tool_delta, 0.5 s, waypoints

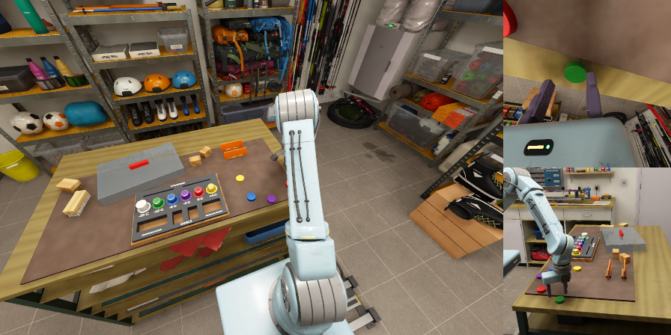R 171 631 658, -1 100 -1, -77 0 64, 52. Base. Camera 672, 0 71 70, 100 0 0

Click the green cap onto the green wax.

R493498527499499500498 B500500500
